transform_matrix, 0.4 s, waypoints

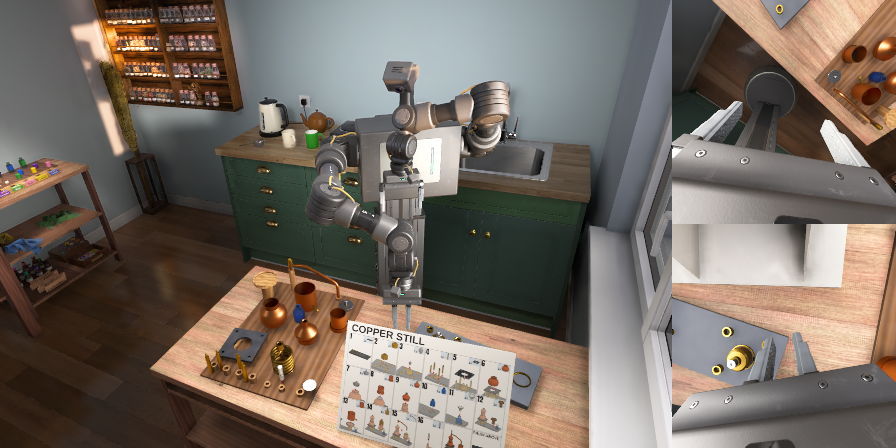R 592 -108 130, 36 -4 -93, -12 -99 0, 25. L 310 -62 386, 0 0 -100, 0 -100 0, 110. Base. Camera 1572 -279 1079, -86 0 -51, 4 100 -7
right matrix: 0.927 -0.119 0.357 0.592 -0.111 -0.993 -0.043 -0.108 0.360 0.001 -0.933 0.130; gripper: 0.025
left matrix: 1.000 0.000 -0.001 0.310 0.000 -1.000 -0.001 -0.062 -0.001 0.001 -1.000 0.386; gripper: 0.110
base: 0.000 0.000 0.000

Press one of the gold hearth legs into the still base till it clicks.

right matrix: 0.944 -0.057 0.324 0.610 -0.054 -0.998 -0.019 -0.256 0.325 0.001 -0.946 0.143
left matrix: 1.000 0.000 0.000 0.310 0.000 -1.000 0.000 -0.062 0.000 0.000 -1.000 0.386
